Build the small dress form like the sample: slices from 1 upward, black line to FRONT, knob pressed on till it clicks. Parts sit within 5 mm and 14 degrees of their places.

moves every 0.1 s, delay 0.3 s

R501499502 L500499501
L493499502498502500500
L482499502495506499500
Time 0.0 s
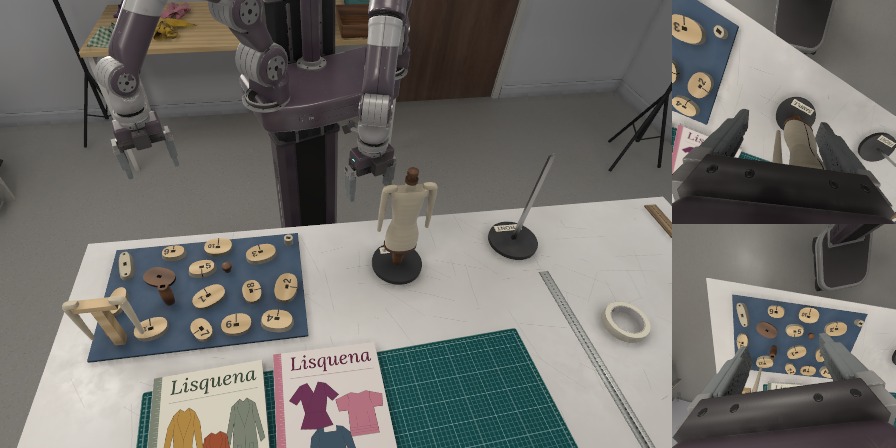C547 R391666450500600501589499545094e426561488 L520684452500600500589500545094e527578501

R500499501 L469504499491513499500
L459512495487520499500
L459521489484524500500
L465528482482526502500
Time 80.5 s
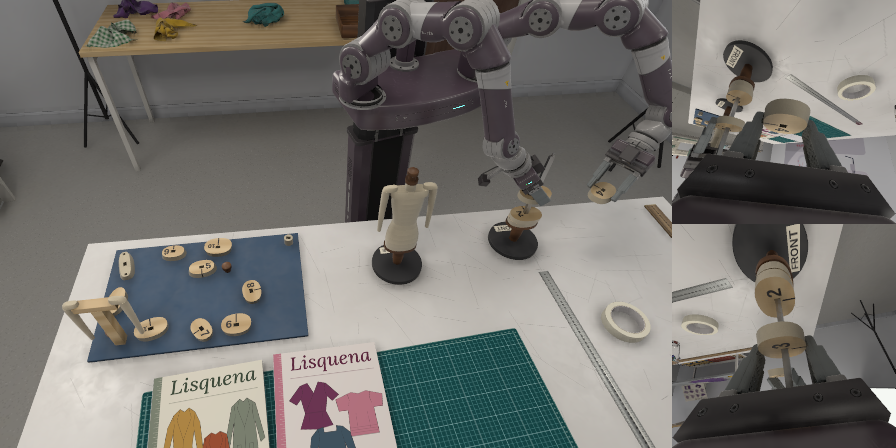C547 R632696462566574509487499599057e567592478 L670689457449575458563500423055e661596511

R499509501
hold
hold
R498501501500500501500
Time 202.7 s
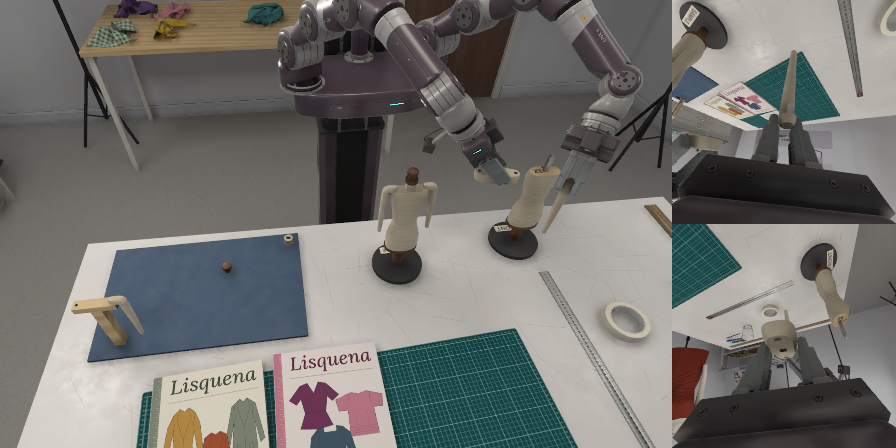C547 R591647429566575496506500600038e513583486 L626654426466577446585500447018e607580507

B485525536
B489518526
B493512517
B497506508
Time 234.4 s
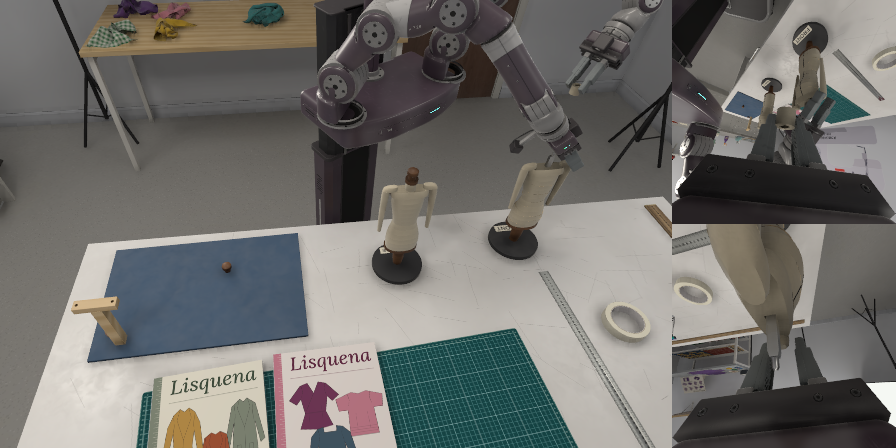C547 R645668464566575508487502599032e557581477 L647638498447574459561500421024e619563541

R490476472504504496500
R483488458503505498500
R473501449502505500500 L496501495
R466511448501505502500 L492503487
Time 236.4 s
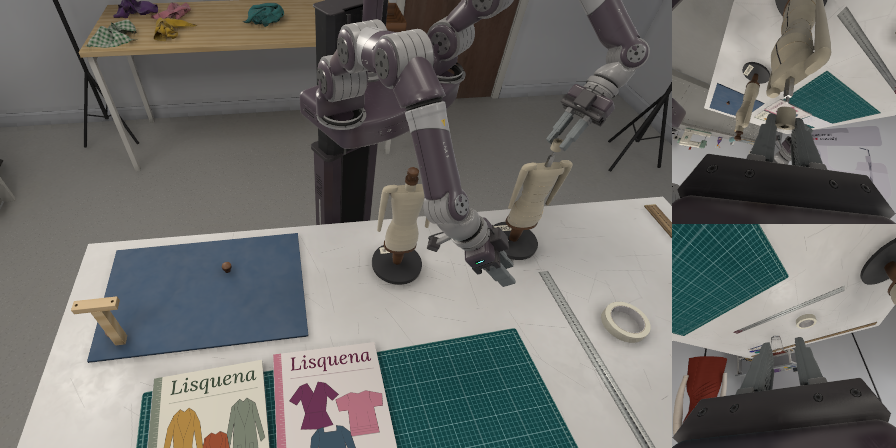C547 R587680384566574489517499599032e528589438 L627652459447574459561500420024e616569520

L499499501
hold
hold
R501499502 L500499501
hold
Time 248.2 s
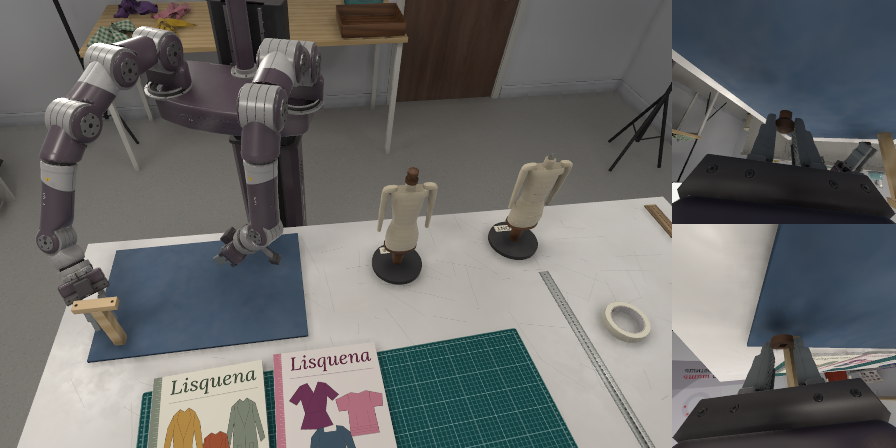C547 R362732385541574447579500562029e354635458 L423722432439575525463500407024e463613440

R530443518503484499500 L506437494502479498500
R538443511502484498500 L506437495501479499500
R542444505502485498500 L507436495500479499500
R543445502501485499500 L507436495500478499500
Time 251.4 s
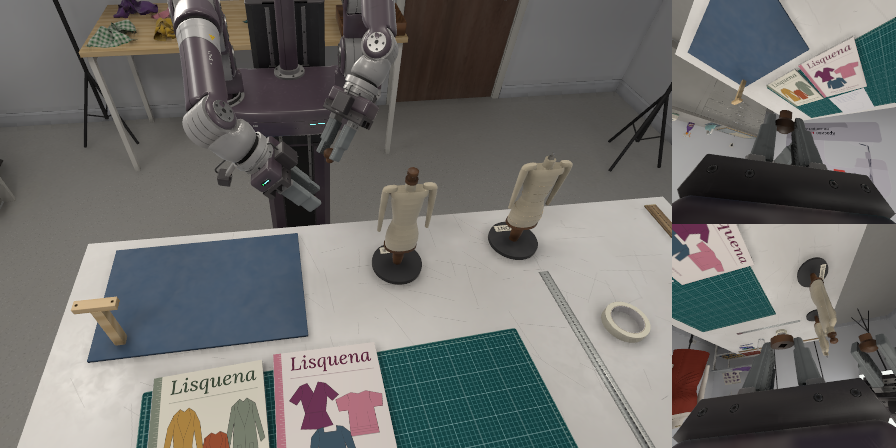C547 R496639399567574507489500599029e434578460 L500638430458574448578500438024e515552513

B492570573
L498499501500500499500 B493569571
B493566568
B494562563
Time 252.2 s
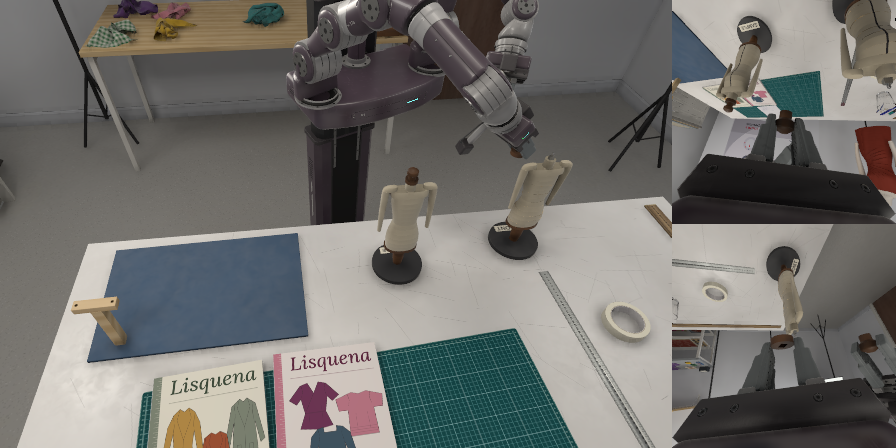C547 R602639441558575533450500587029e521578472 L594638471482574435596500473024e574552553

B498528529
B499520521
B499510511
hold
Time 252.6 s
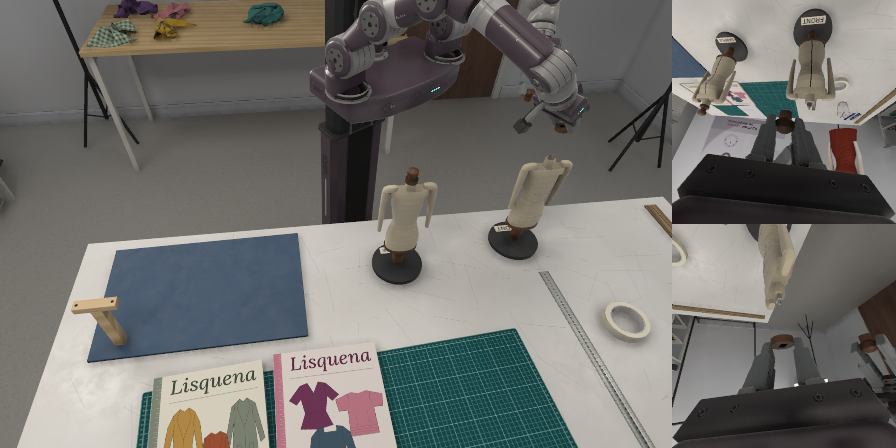C547 R630639462553575540440500580029e548578484 L619638491490574434599500486024e590552571

hold
hold
hold
hold
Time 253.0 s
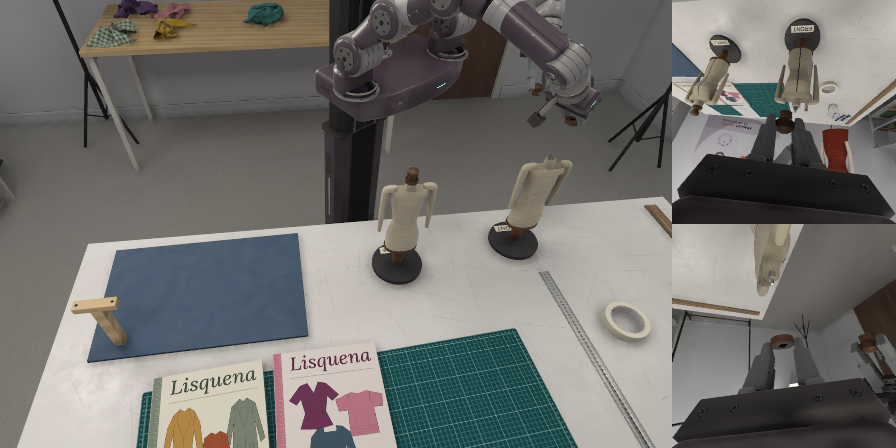C547 R636639467552575541438500578029e556578488 L623638496492574433599500489024e594552577

R500507501
R497516498500501500500
R494525494
R492529493500502500500
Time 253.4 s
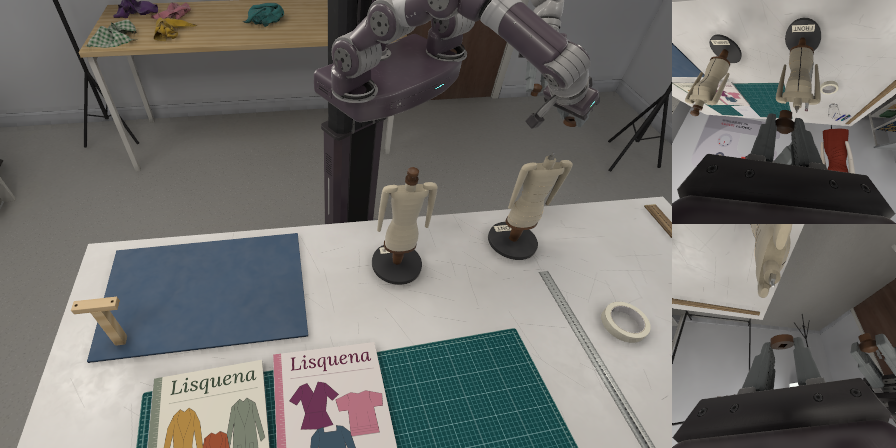C547 R635639467553574541438501578029e555578488 L623638496492574433599500488024e594552577

R493526495
R495520497
R498511499
R499505500
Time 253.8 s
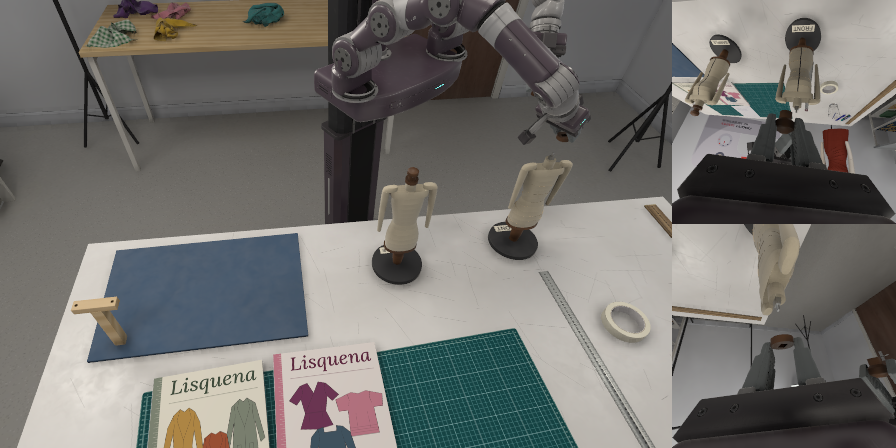C547 R634650465553574541439500579029e556581486 L623638495492574434599500488024e594552577

R499501501
hold
R499499501
hold
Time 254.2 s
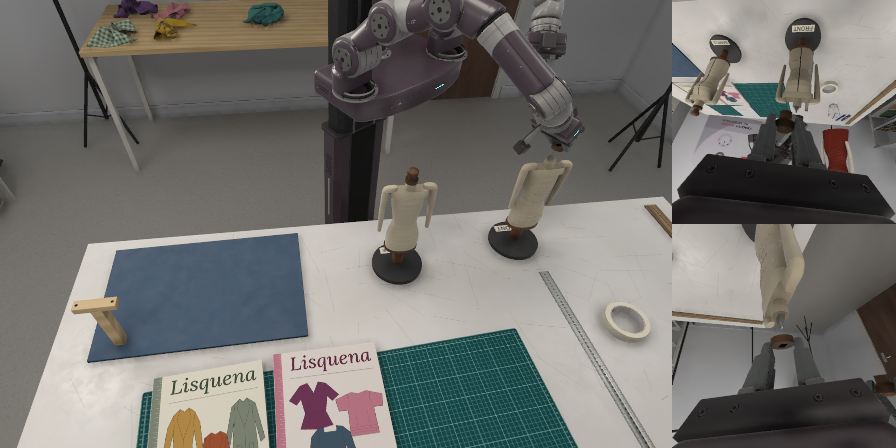C547 R633655464553574540439500580029e557583484 L623638496492574433599500488024e594552577

hold
hold
hold
L498499501
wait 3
R497501500
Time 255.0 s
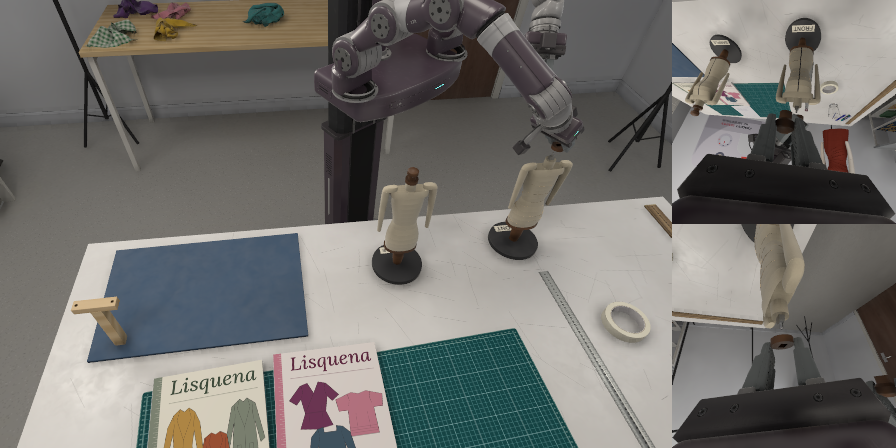C547 R633655464553574540439500580029e557583484 L623638496492574433599500488024e594552577

R495502500
R495504500
R497507500
R499508500
R499508501
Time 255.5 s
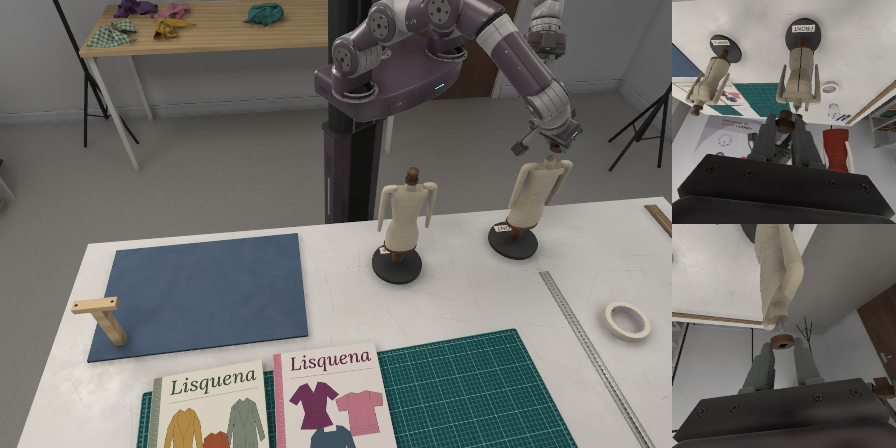C547 R632655464553574540440500580029e556583484 L623638496492574434599500488024e594552577

R499508501
R499508501
R499508501
R499507501
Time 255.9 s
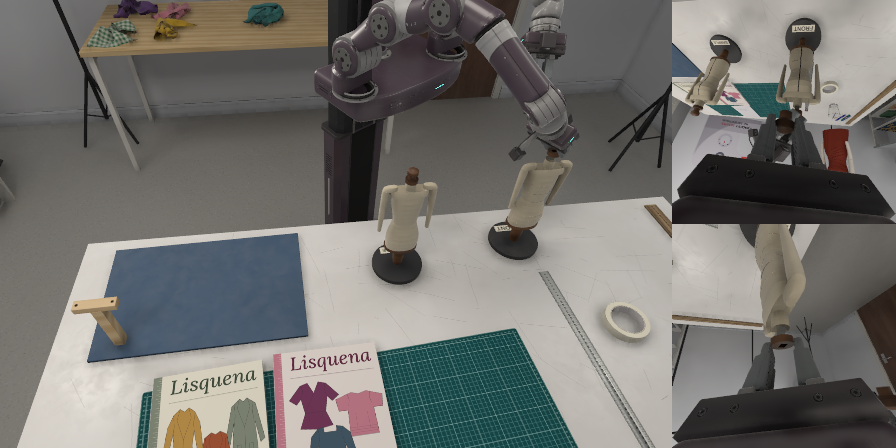C547 R632659463553574540440500580029e557584483 L623638495492574434599500488024e594552577

R499504501
hold
hold
R499500501500500500514
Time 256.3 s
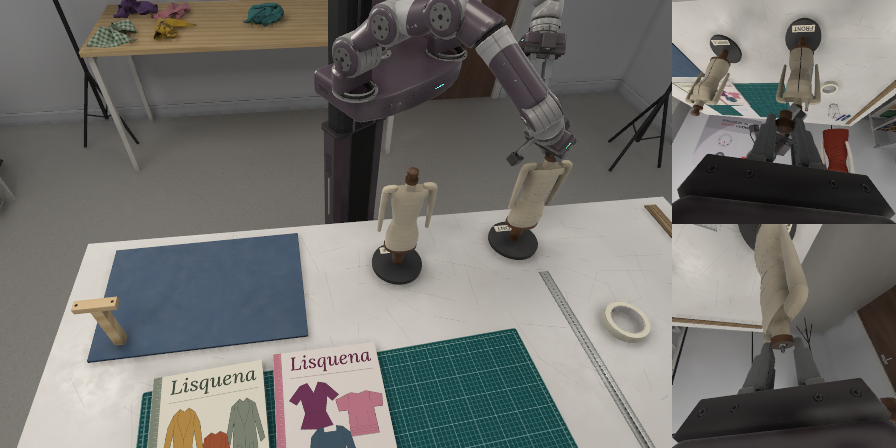C547 R632662464553574540439500580029e557586483 L623638496492574434599500488024e594552577

hold
hold
hold
R495495498
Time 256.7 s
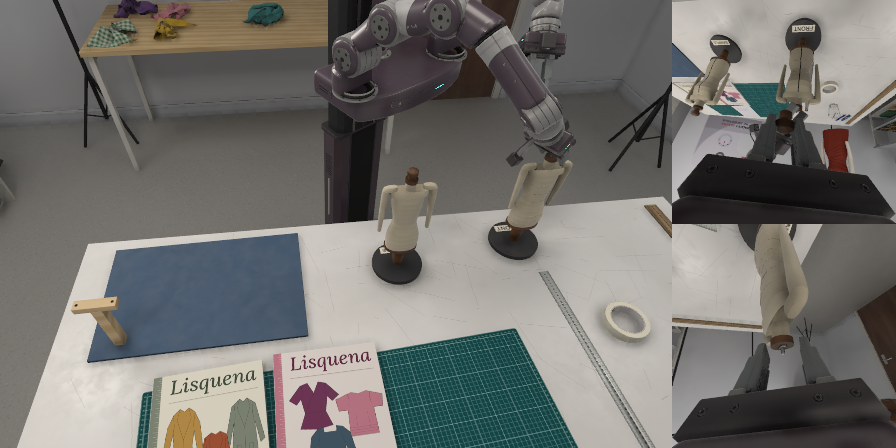C547 R632663464553574541439500580043e557586483 L623638496492574433599500488024e594552577

R488489493
R481484487
R476482485
R468484488 L499501496
R459491494 L501504488
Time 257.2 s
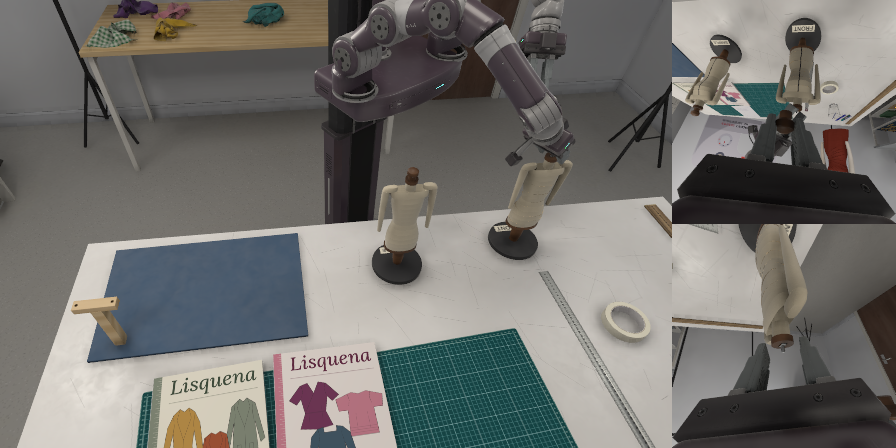C547 R630661462553574540440500580043e556585482 L623638496492574433599500488024e594552577

R450497498 L504507477501501500500
R444500501 L506511466
R449501502 L508514456
R462501502 L509516450499500500500
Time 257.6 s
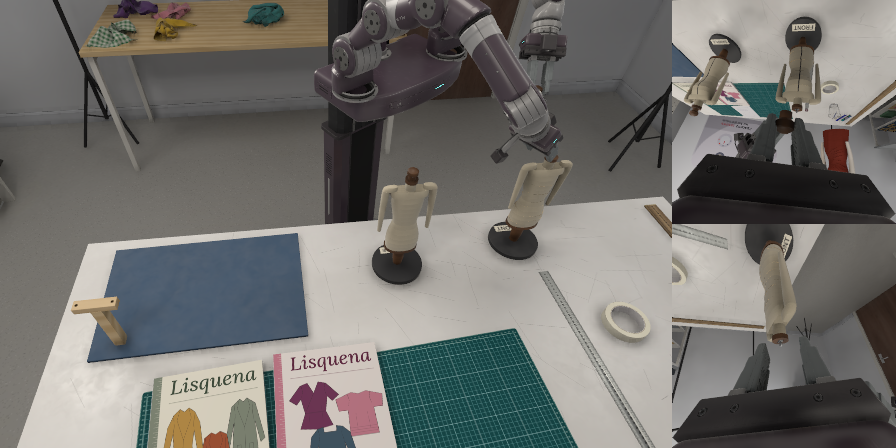C547 R617655457554574540440500580043e548579481 L623639493492574434599500488024e595553575

R477501502 L509517451
R490500502 L509516454
L507512463498500499500
L505509474
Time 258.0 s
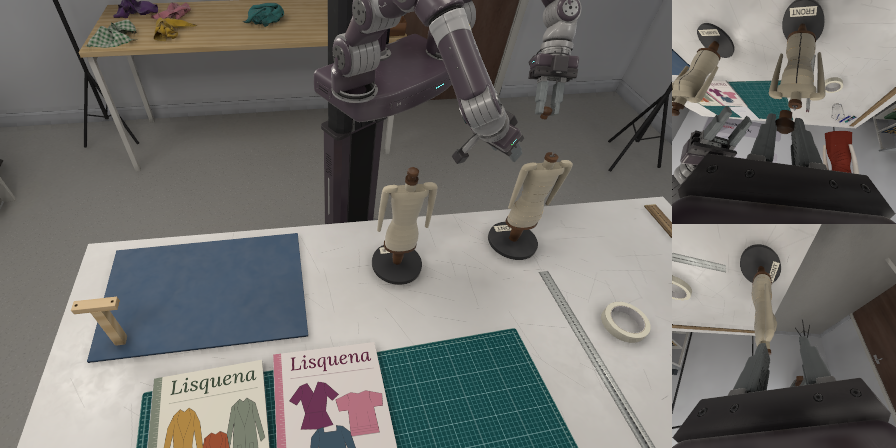C547 R598655457554574540440501580043e538573483 L626645476491575435599501487024e603558560

L503506485
L501503494499500500500
R499499502 L500501500
hold
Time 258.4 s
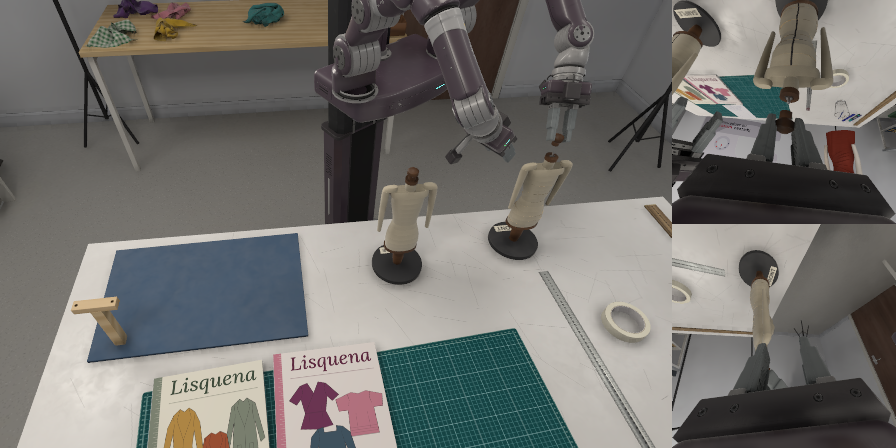C547 R595656457554574541440500580043e536572483 L629651460491575434599500487024e608566547

hold
hold
hold
hold
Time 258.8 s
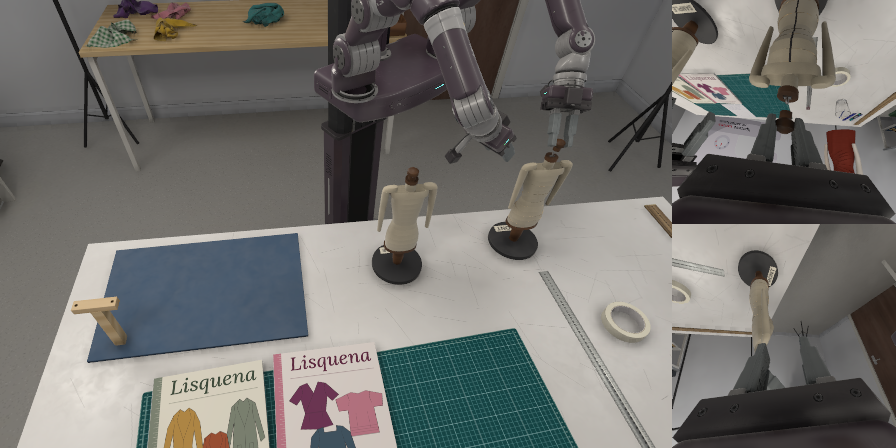C547 R595656457553574541439500580043e536572483 L630652458491574434599500487024e609567545

L499502503
L499505505499500500500
L499506504
L499505503
L499506502
L499505501
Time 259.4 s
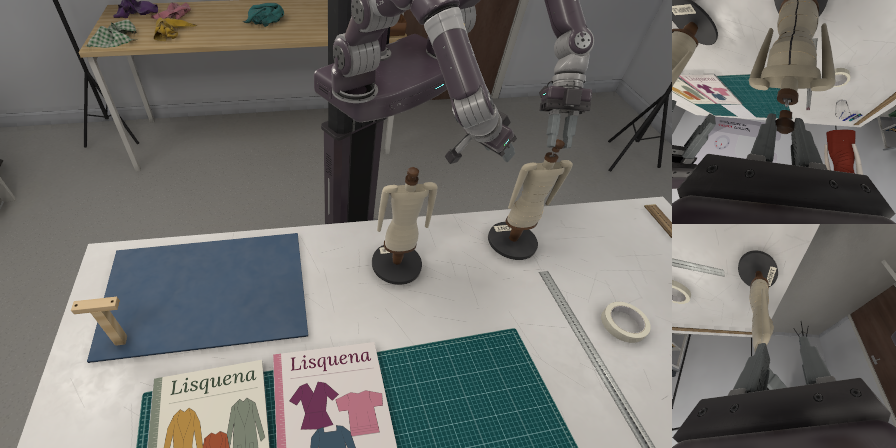C547 R595656457553574541439500580043e536572483 L630654459491574434599500486024e609567545

hold
hold
L500500502
hold
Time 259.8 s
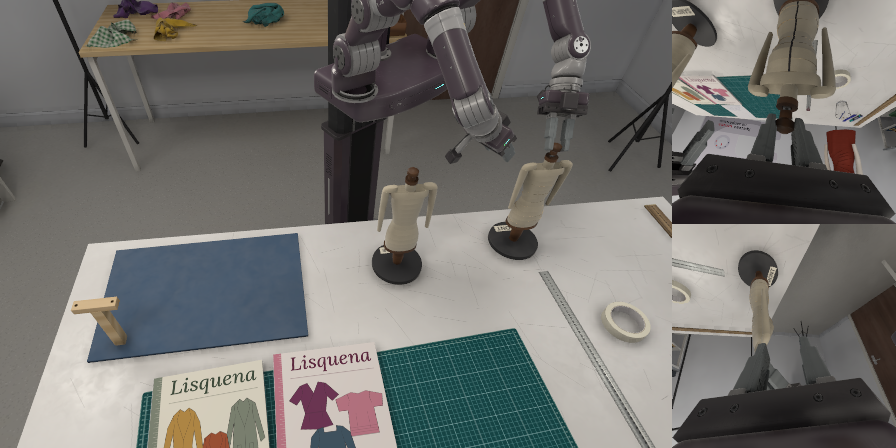C547 R595656457553574541439500580043e536572483 L629656459491574433599500486024e609568544

hold
L499501501
L499503501
L499504501
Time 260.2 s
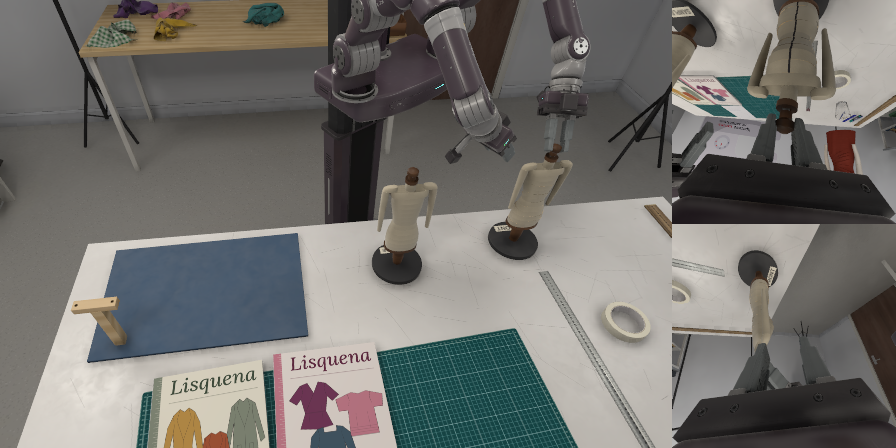C547 R595656457553574541439500580043e536572483 L630657459491574433599500487024e609568544

L500505500
L500507500
L499509499
hold
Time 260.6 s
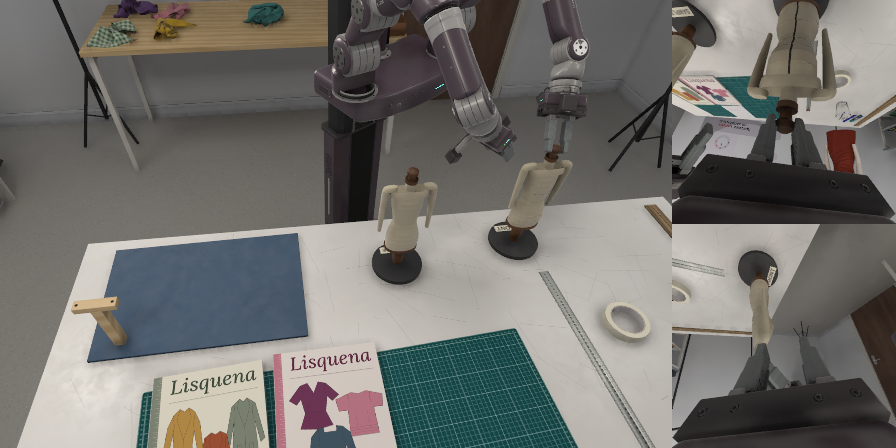C547 R595656457553574541439500580043e536572483 L629657459491574433599500487024e610569544

hold
hold
hold
hold
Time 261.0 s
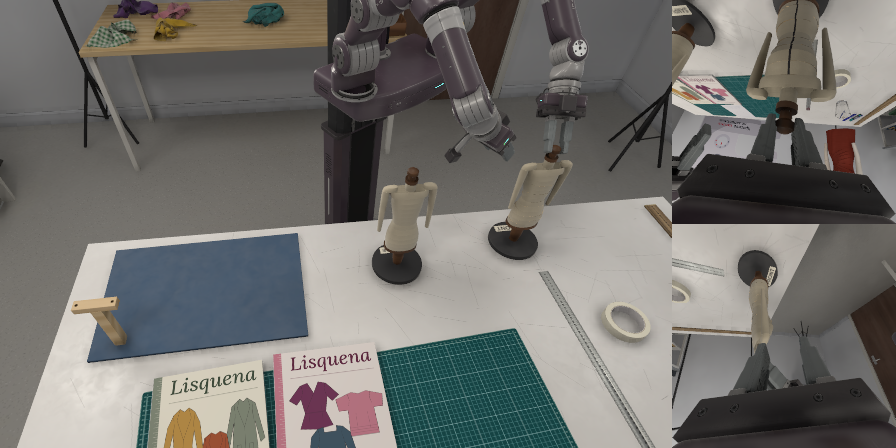C547 R595655458553574541439500580043e537573483 L629658459491573432599499487024e610569543

hold
R500500498
hold
L499508499
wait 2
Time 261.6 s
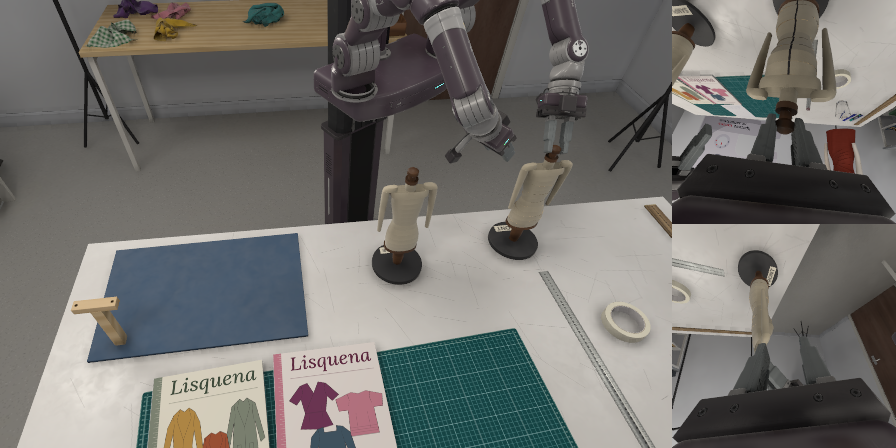C547 R595656457553574541439500580043e537573483 L629658459491573432599499487024e610569543

L499503501
L499500502
L499499502
hold
hold
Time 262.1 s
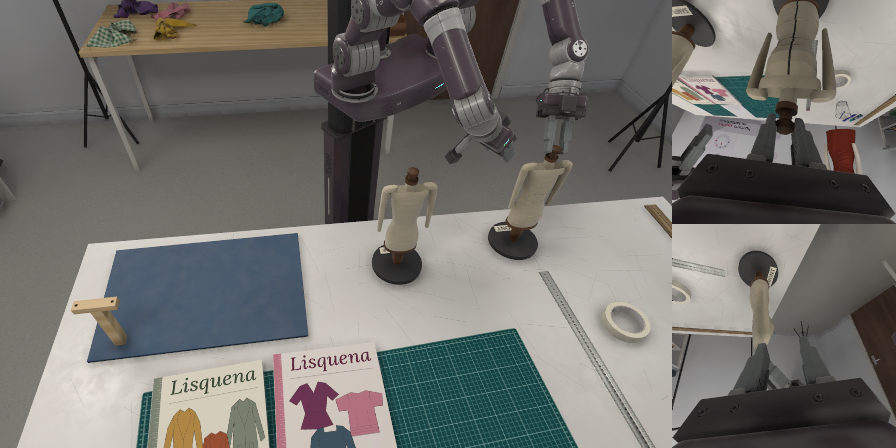C547 R595656457553574541439500580043e537573483 L629658459491573433599500487024e610569543

hold
hold
hold
hold
R499499502
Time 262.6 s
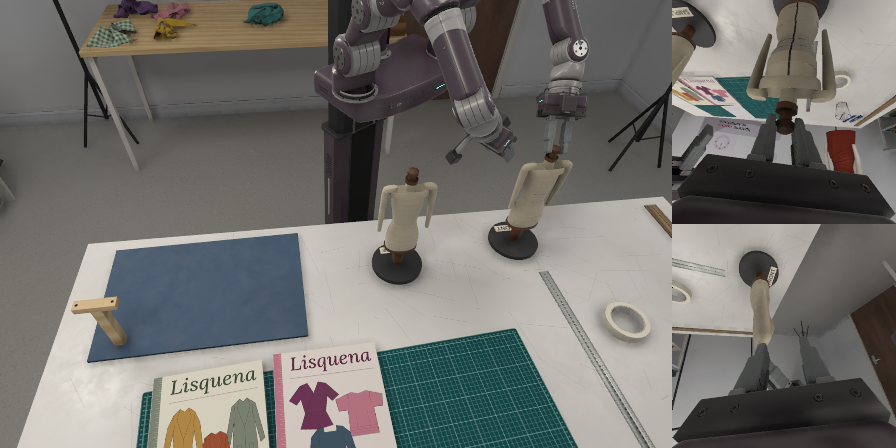C547 R595656457553574541439500580043e536573483 L629658459491574433599500487024e610569544

R499499503
R499499503
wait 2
R496490499500500500540 L499498502500500500514
R493480496500500500540
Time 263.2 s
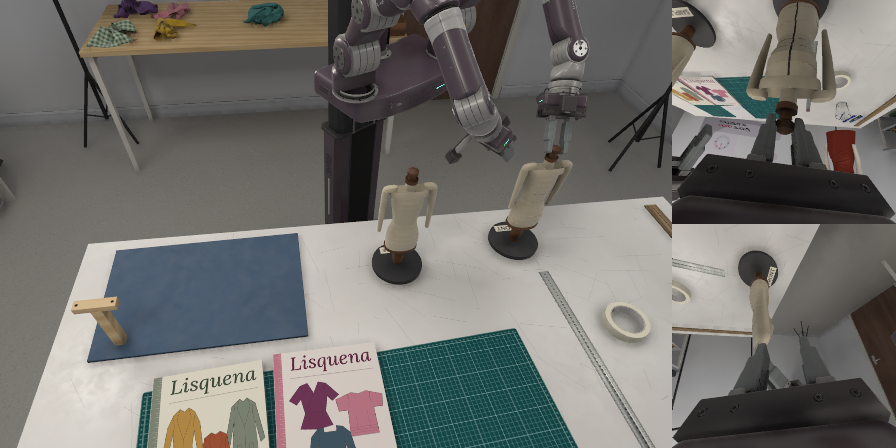C547 R595656457553574541439500580043e536572483 L629658459491574433599500487024e610569544

R489468493500500500537
R487463492 L500499503
R489467493 L501493510
R492476495 L503487519
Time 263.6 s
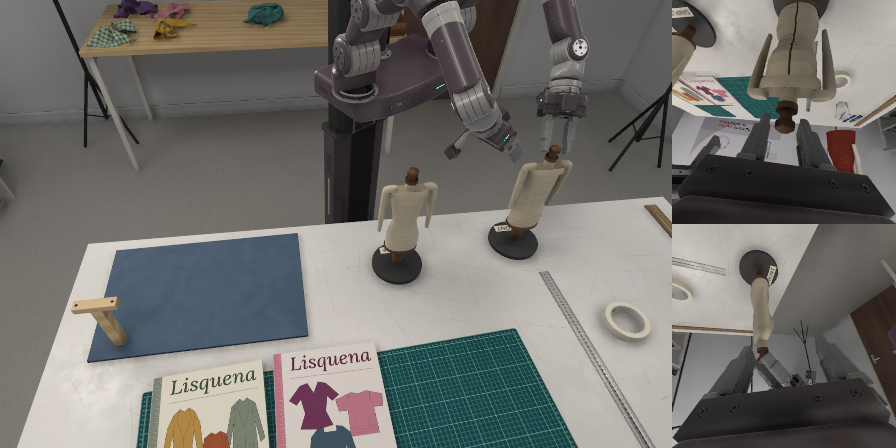C547 R593650456553574541440500580094e535571484 L629657459491574433599500487038e609569544

R496487499 L506480528
L510475534
L520471538
L530469539500501500540
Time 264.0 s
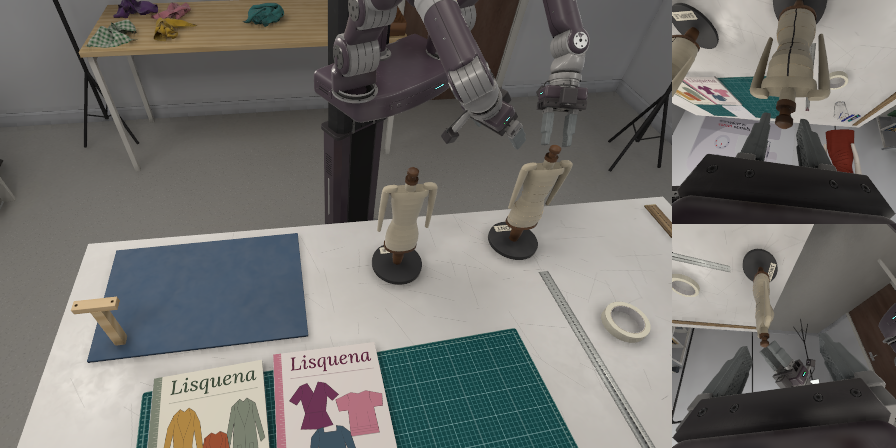C547 R589639453553574541440500580094e531567486 L630654464491574433599500487038e609566547

L534468539500501500540
L533470538500500500540
L526476530501500500523
L518483521501500500500
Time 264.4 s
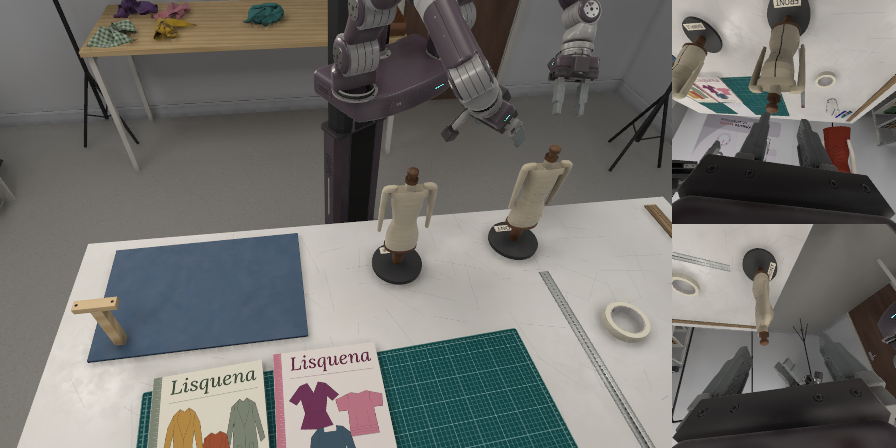C547 R589638453553574541439500580094e531567486 L639642479491573433599499486056e608559559

L509491511
hold
hold
R499499501
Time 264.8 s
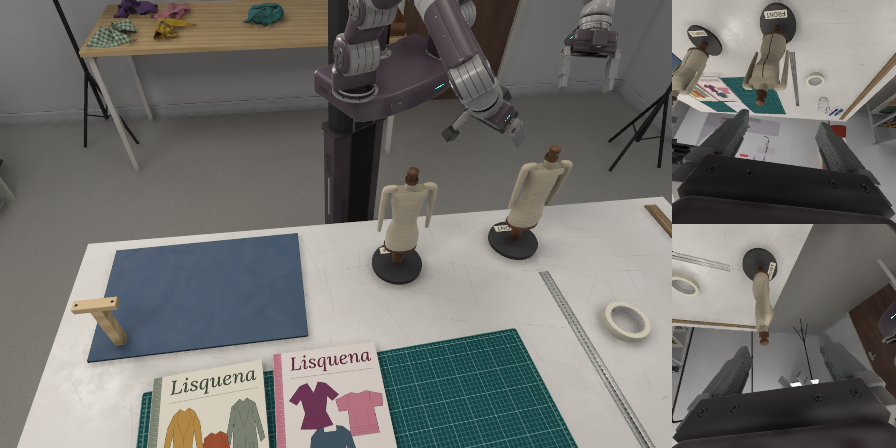C547 R589638453553574541439500580094e531567486 L649633490491574433599500486094e609557568

hold
hold
hold
hold
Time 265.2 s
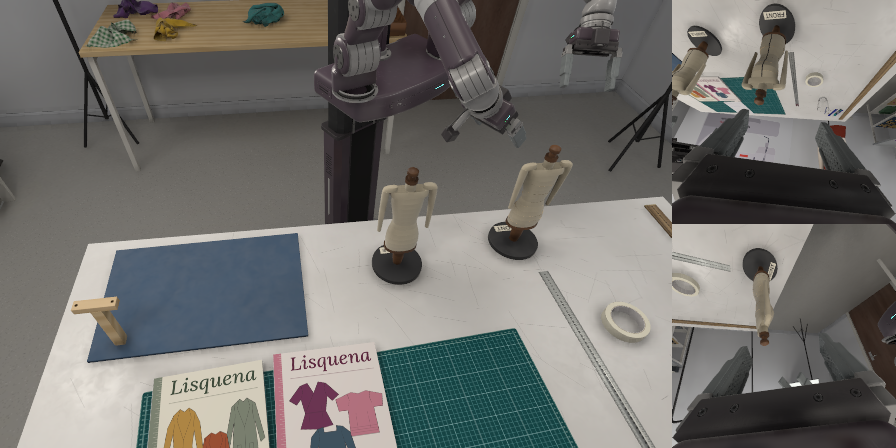C547 R589638453553574541439500580094e531567486 L650633490491574433599500486094e609556568

hold
hold
hold
hold
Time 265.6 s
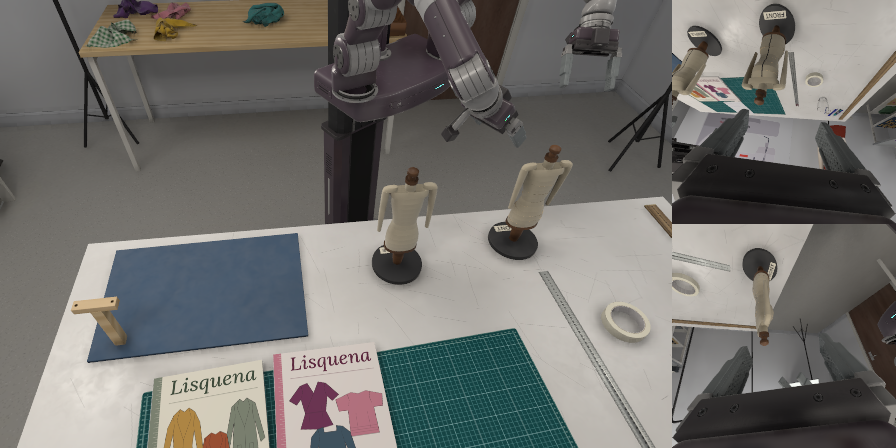C547 R589638453553574541439500580094e531567486 L650633491491574433599500486094e609556568

hold
hold
hold
hold
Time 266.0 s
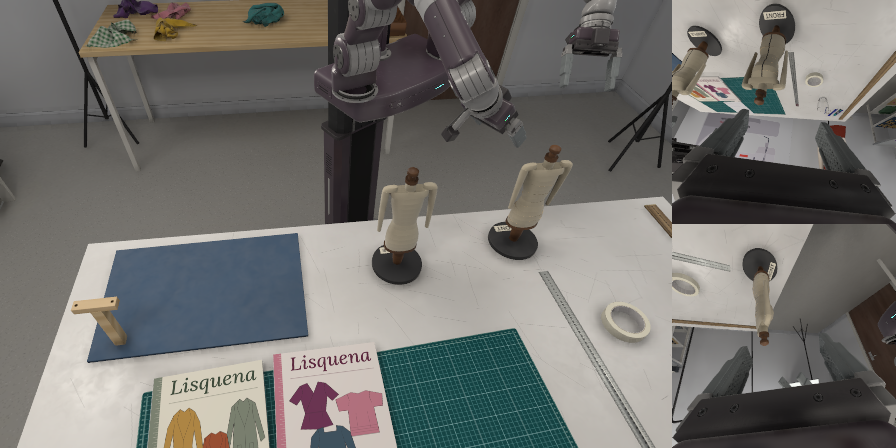C547 R589638453553574541439500580094e531567486 L650633490491574433599500486094e609556568

done
